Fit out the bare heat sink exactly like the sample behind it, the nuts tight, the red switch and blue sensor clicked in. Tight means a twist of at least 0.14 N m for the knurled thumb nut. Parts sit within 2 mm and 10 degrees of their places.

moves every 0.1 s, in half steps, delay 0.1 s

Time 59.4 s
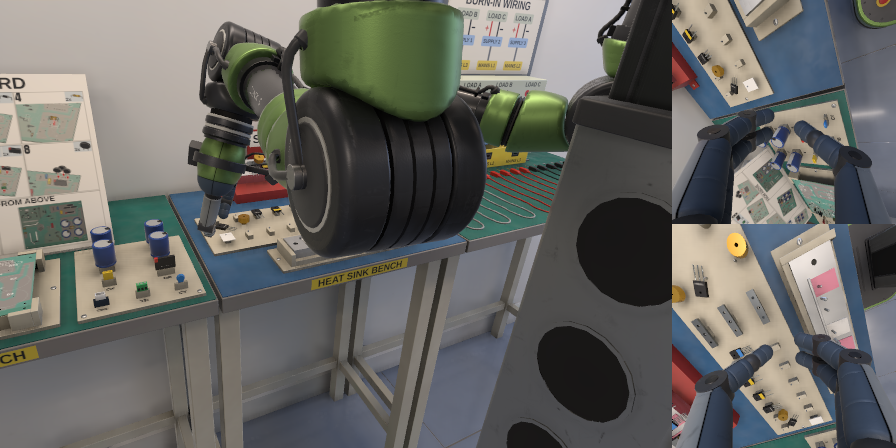C526 R510584447501600500519500402024t500479645i512520646m488520646e591528393 L460576398474589538507541409022t500520646i512481647m488481647e513526316

R381514446500478502500 L439488463531418486500
R383516447500478500500 L439490463528418485500
R383516447498478500500 L437490463526420481500
R385514449498478502500 L435490465524420479500
R387512451498478502500 L435490463524422479500
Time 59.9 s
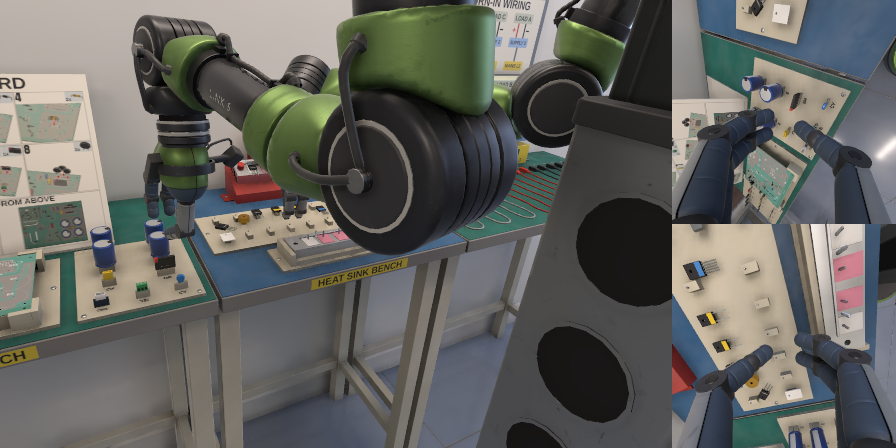C526 R483588436501600500535500406024t500479645i512520646m488520646e572524397 L445574390462585536561552441022t500520646i512481647m488481647e518526322

R400512455500480502500 L437492463524422479500
R413510460500484502500 L437490463526422481500
R432508468500486502500 L437490463528420483500
R447506474500490502500 L437490463528420483500
R468506484 L439492465526420479500
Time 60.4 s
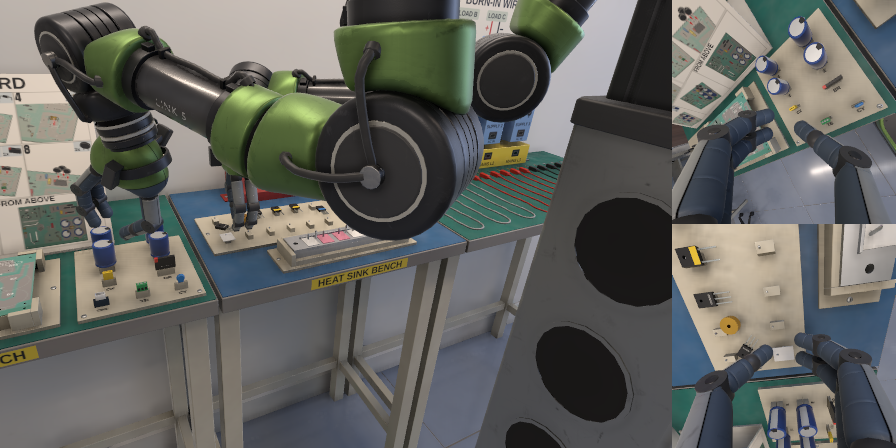C526 R464590428501600500546500411024t500479645i512520646m488520646e556518397 L431573383456585528589546498022t500520646i512481647m488481647e517527330

R483506490500496502500 L440492467523422475500
R494506497 L446492472519432474500
R500506498 L457494475513446476500
L472496483506462479500
R502500500 L482498488502476484500
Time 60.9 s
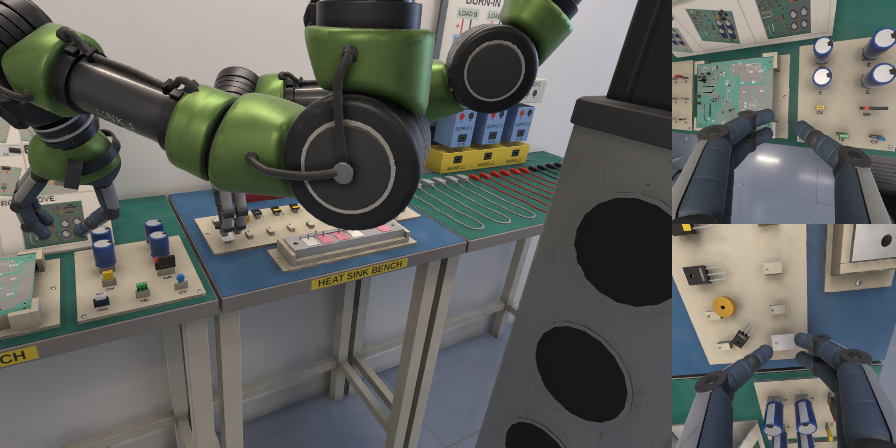C526 R462592427500600500548500412024t500479645i512520646m488520646e553516397 L420572377461590519585527545022t500520646i512481647m488481647e509528335

L491498495499488488500
hold
hold
hold
hold
hold
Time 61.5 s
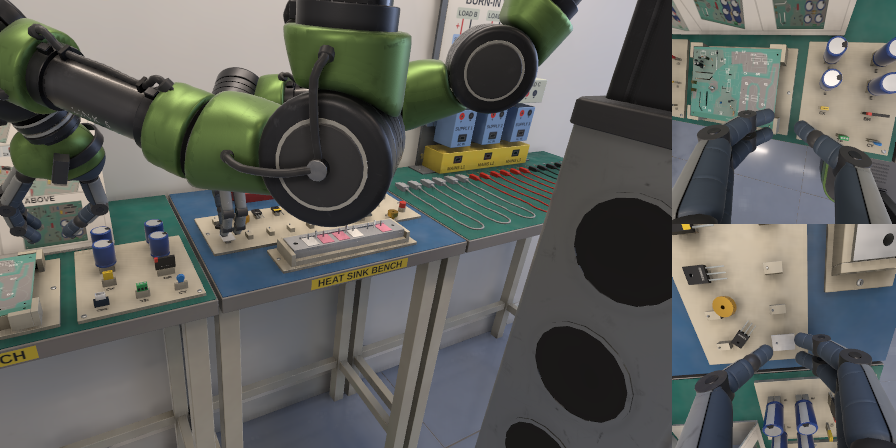C526 R462592427500600500548500412024t500479645i512520646m488520646e553516397 L418572376465592516584523549022t500520646i512481647m488481647e506529336

R504500500 L504498500
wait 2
R504502500 L504498500
R504506500
R504512500
R502514500
R502512500
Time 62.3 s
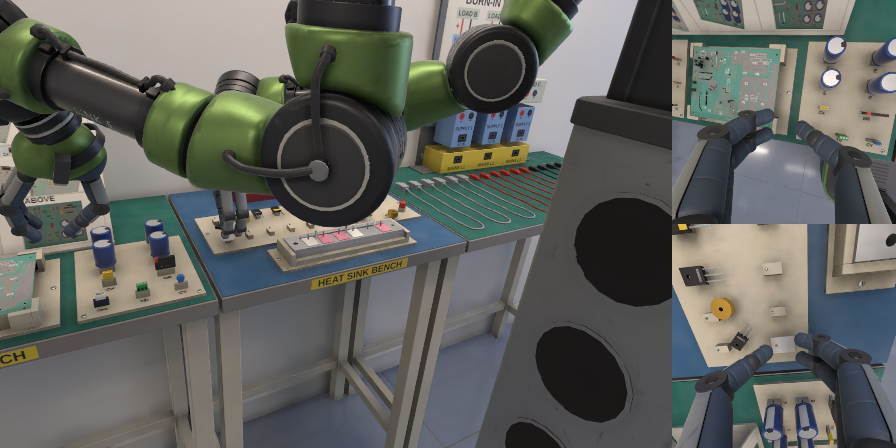C526 R462594427500600500548500412024t500479645i512520646m488520646e553516397 L419572376465592516584523549022t500520646i512481647m488481647e506529336

R500508500
R502504500
hold
hold
Rt500504500i500496500m500496500
Rt500505500i500495500m500495500
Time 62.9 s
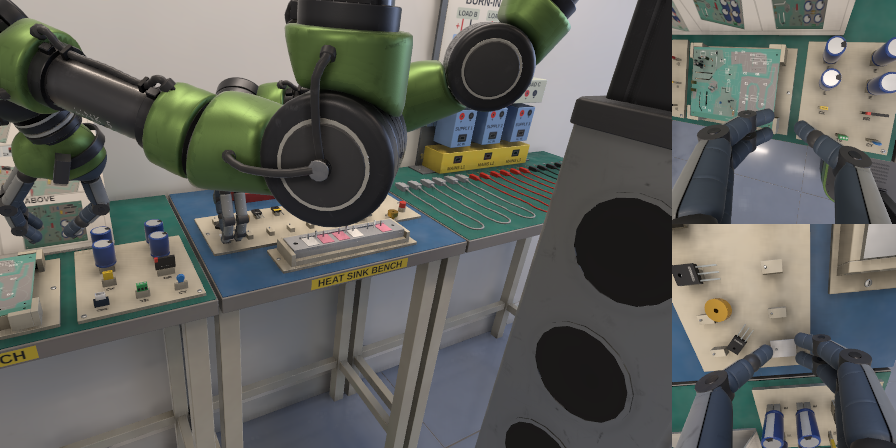C526 R462595427500600500548500412023t500480645i512519647m488519646e553516397 L419572376465592516584523549022t500520646i512481647m488481647e506529336

Rt500505500
Rt500505500i500495500m500495500
Rt500505500i500495500m500495500
Rt500505500i500495500m500495500
Rt500502499i500498499m500499499
Rt500505498i500496498m500496498
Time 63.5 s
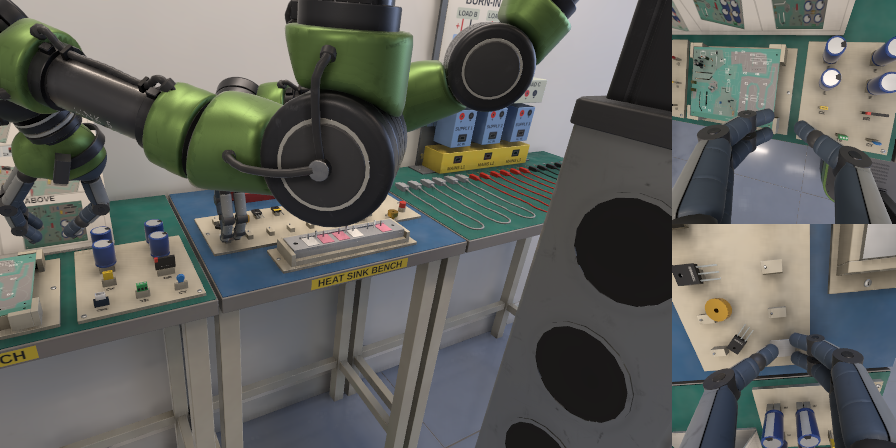C526 R462595427500600500548500412012t500485646i512514647m488514647e553516397 L419572376465592516584523549022t500520646i512481647m488481647e506529336

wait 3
R502496500
R502494500
R502490500
R504486500
R506484499
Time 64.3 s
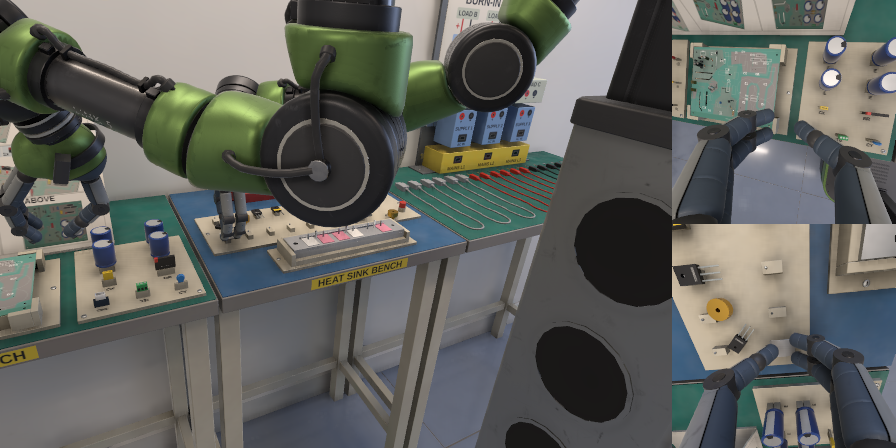C526 R462594427500600500548500412012t500485646i512515647m488515647e553516397 L419572376465592516584523549022t500520646i512481647m488481647e506529336

R514482500
R526482501
R549480504
R569478506
R594476511
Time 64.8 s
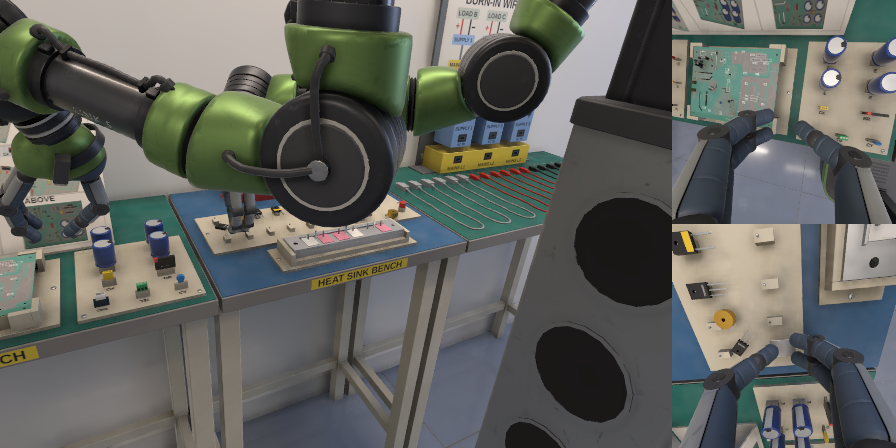C526 R469590428500600500548501412012t500485646i512515647m488515647e562520396 L418572376465592516584523549022t500520646i512481647m488481647e506529336

R612472513
R624476514
R628480513
R631490515 L502498500
R631496515
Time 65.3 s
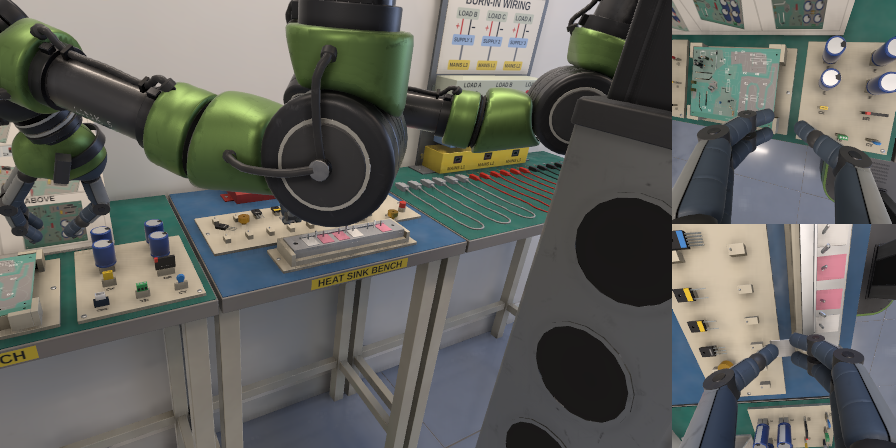C526 R494585430499600500548501412012t500485646i512515647m488515647e587528393 L419572376465592516584523549022t500520646i512481647m488481647e506529336

R626500513
R620500512500500498500
R606498512
R592498511
R573498507
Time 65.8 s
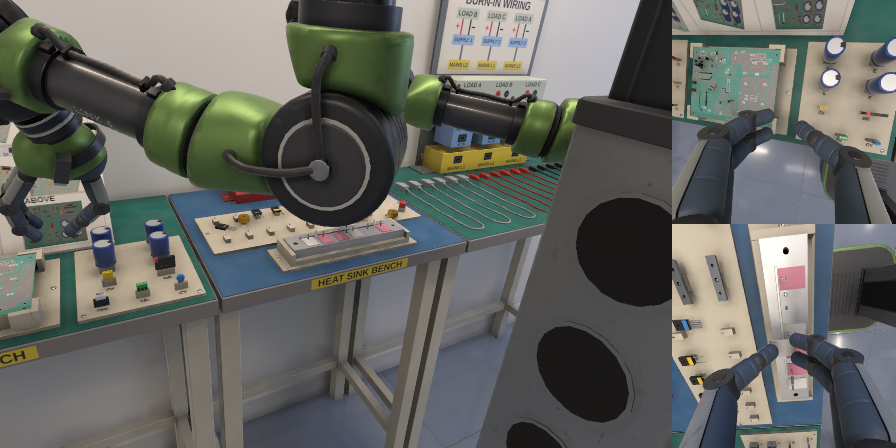C526 R519585433500600500548500412012t500485646i512515647m488515647e608528386 L419572376465592516584523549022t500520646i512481647m488481647e506529336

R555500506
R536502502
R522504501
R512506501
R504504500
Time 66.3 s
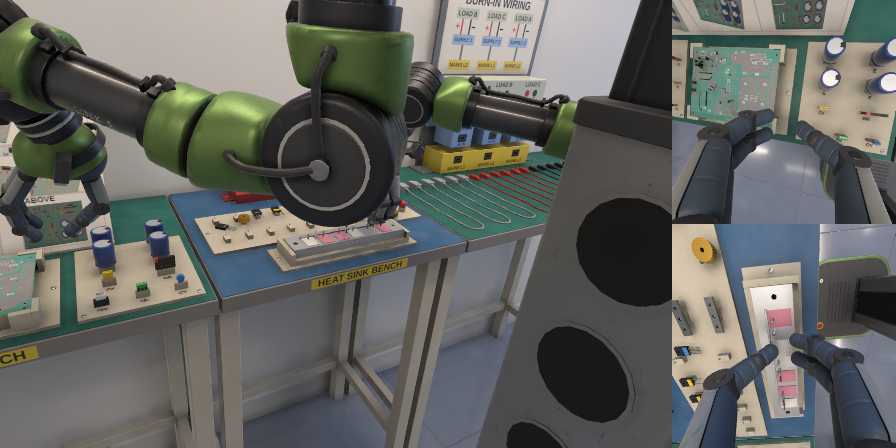C526 R527586434500600500548500412012t500485646i512515647m488515647e614527383 L419572376465592516584523549022t500520646i512481647m488481647e506529336

R502504500
hold
hold
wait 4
R500502498
hold
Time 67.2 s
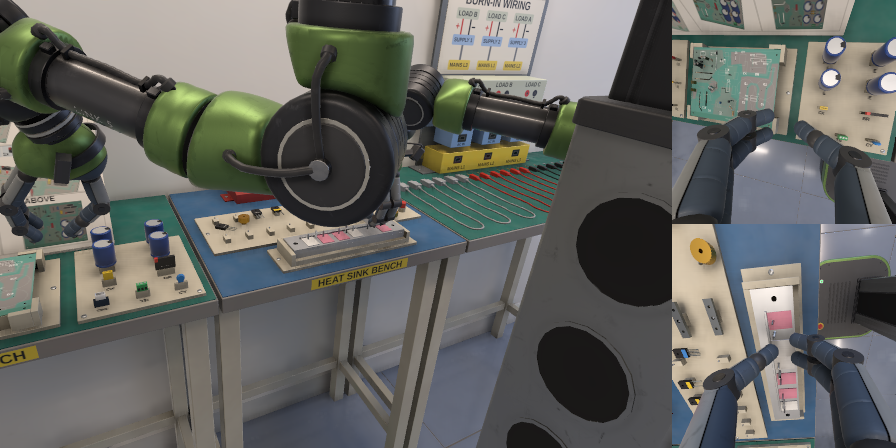C526 R527587434500600500548500412012t500485646i512515647m488515647e614527383 L419572376465592516584523549022t500520646i512481647m488481647e506529336

R500506498
R500506500
R502508500
R502508500
hold
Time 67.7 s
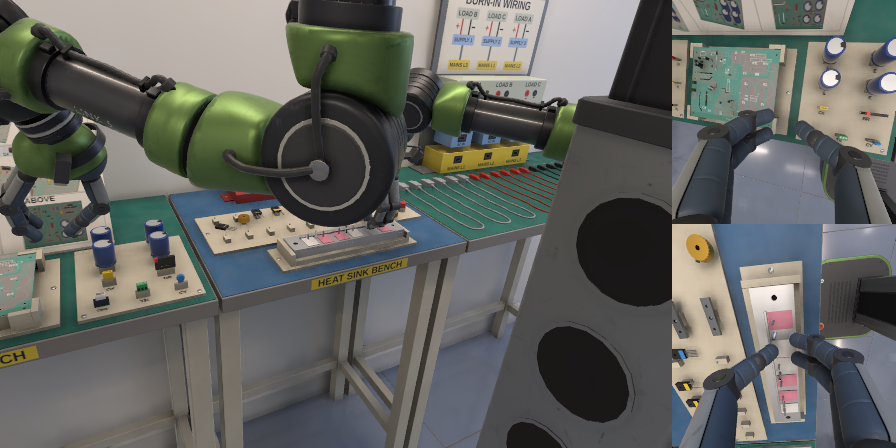C526 R527588434500600500548500412012t500485646i512515647m488515647e614527383 L419572376465592516584523549022t500520646i512481647m488481647e506529336

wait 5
R500500498
hold
hold
Rt500504498i500497499m500497499 L504498502500498500500t500498500i500501500m500501500
Rt500500499i500500499m500500499 L505500505t500495498i500503499m500504499
R502498498t500496500i500503500m500503500 L507502509502496498500t500499500i500501500m500501500
R502496498t500495500i500504500m500504500 L510504513502494496500t500496499i500503499m500503499
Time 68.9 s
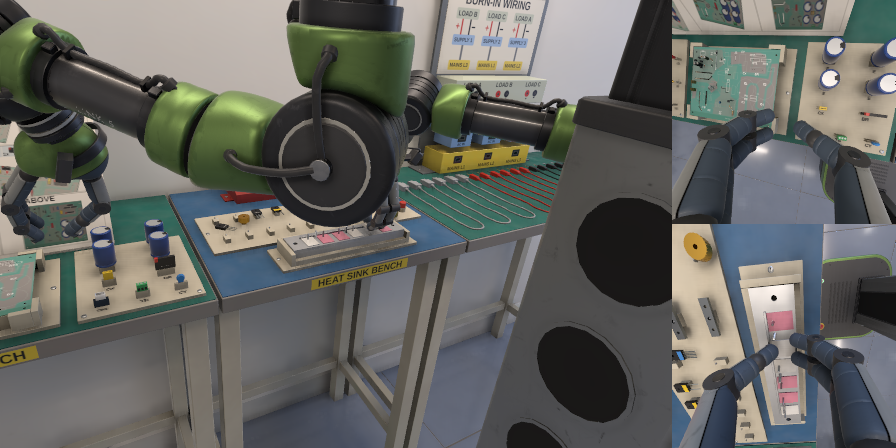C526 R527589434500600500548500412013t500485645i512515647m488515647e614527383 L419572377465592516583523550018t500517645i512482646m488483646e506529336

R502494498t500495500i500504500m500504500 L516506520501492494500t500499501i500502501m500502501
R502492500 L522508532501490492500t500499500i500501500m500501500
R502490500 L530512549501484488500t500497499i500503499m500503499
R502488500500502500500 L540516564502478484500t500500501i500501500m500501500
R504488502500508500500 L548522581502472480500
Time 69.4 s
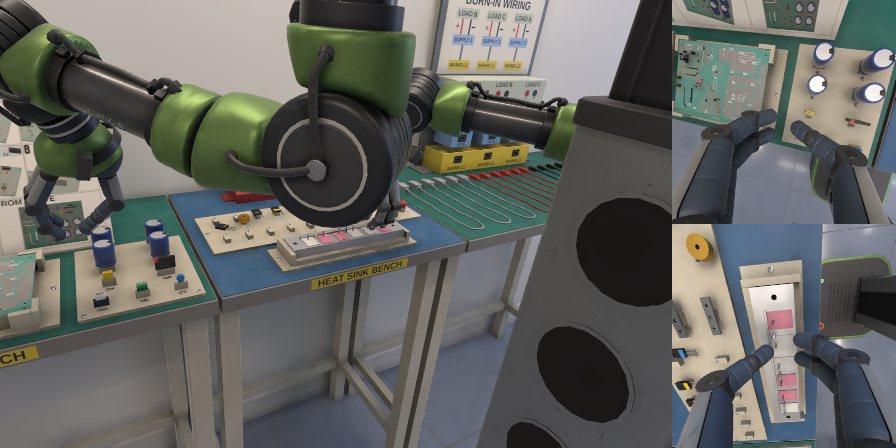C526 R527587434500600500548500412022t500480645i512519647m488519646e614527383 L423574384470594513580518557013t500515645i512485646m488485646e506529336

R504488504500516500500 L557526592501468478500t500501501
R509488507500528500500 L560528600499466476500
R513490511500544500500 L562528601499464476500
R518492518500564500500 L560528602499464476500
R523492523500582502500 L562528601497464476500
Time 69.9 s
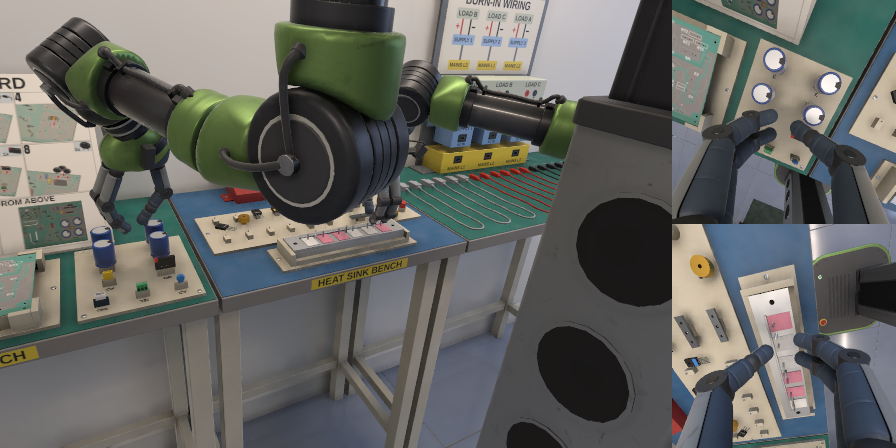C526 R528585435500600500530500404022t500480645i512519647m488519646e612528384 L436580404484598506566506575014t500516646i512485647m488485647e502529337

R525490527503592506500 L560528602497464476500
R527488527505598509500 L562530601495464478500
R529488527508600517500 L560528598498464484500
R531486527509602523500 L557526592499466488500
R532484528509602527500 L552522582501468494500
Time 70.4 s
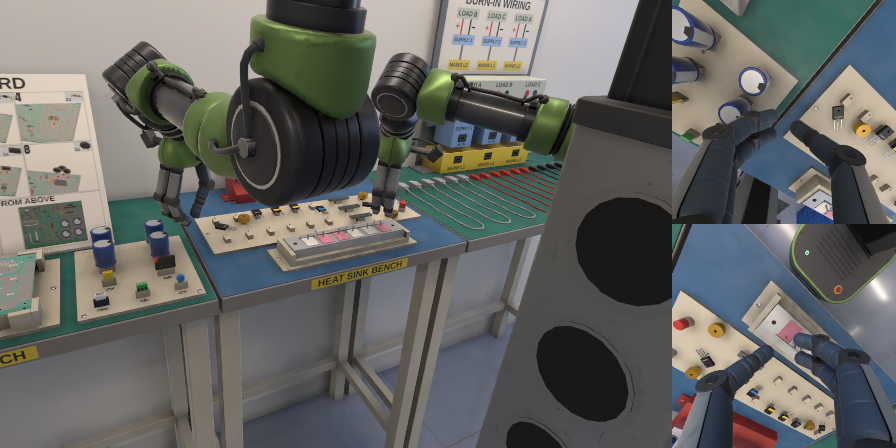C526 R534583441493600504461501408022t500480645i512519647m488519646e608528385 L449587426498600500544501590014t500516646i512485647m488485647e497528344

R531484527507600529500 L545520573502472498500
R529486527506600532500 L537518556502480500500
R529486527504598536500 L527516541502486500500
R529486527502598538500 L515516522502492500500
R529486527501596540500 L507514509
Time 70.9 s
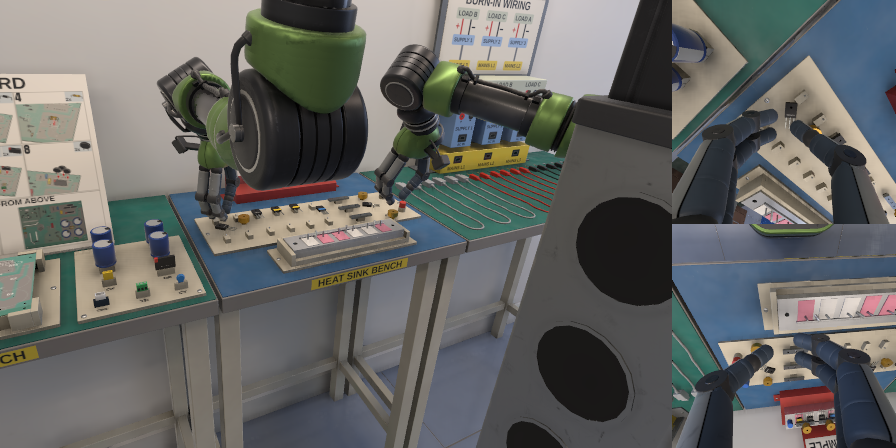C526 R540580448478595520409488460022t500480645i512519647m488519646e609528383 L458591439500600500528500596014t500516646i512485647m488485647e496528348

R529486527499594542500 L502512500
R529488527495592545500 L502506498
R529488527491592545500 L502504498
R529488527487592544500
R527488527483590540500
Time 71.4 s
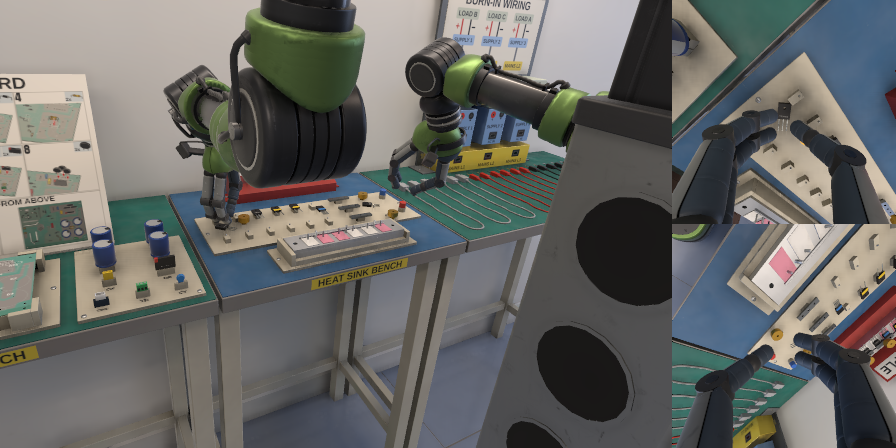C526 R546577454468587537414457527022t500480645i512519647m488519646e610527378 L458593440501600500527500596014t500516646i512485647m488485647e496528348

R528488529478588539500 L500500498
R528490529474588537500
R528490529474588537500
R527490527474588537500
R527490527472588538500
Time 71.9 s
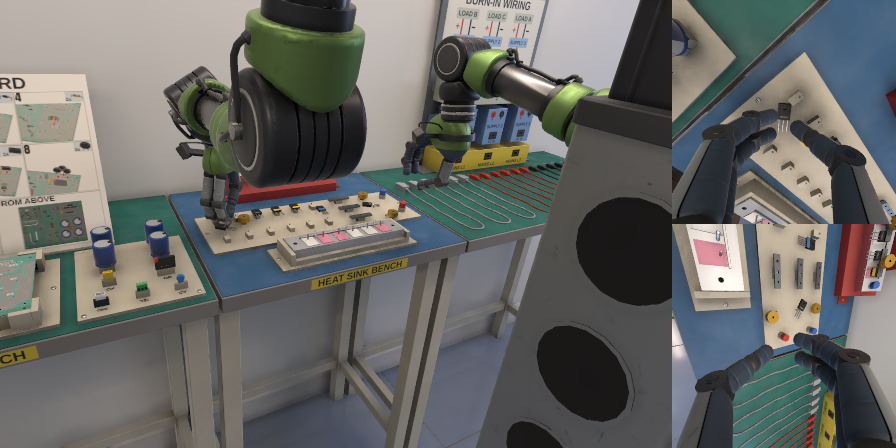C526 R552575461471585544466448578022t500480645i512519647m488519646e607528377 L458594440501600500527500596014t500516646i512485647m488485647e496528348

R526490529468588532500
R526492531461590527500
R526494531458592521500
R526494531458592519500
R526494531460594517500
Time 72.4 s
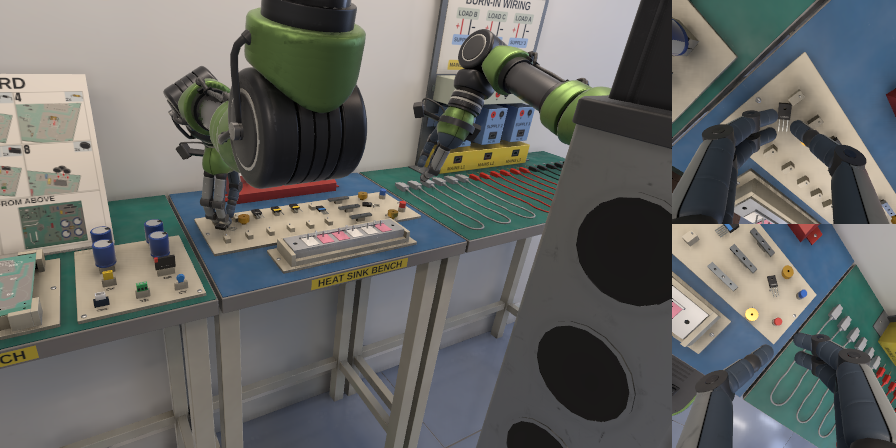C526 R557573467481591537536471589022t500480645i512519647m488519646e602528382 L458594440500600500527500596014t500516646i512485647m488485647e496528348

R526494529461592515500
R523494523463582508500
R518498518466566502500
R512498515469546496500
R507502509473530491500
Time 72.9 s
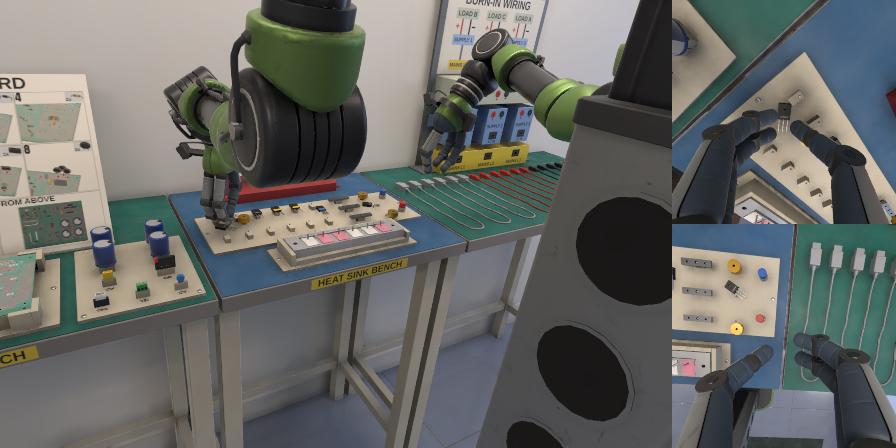C526 R562573473491598519583497556022t500480645i512519647m488519646e600529389 L458593440500600500527500596014t500516646i512485647m488485647e496528348

R503500506
R502500500492506497500
R502498498
hold
hold
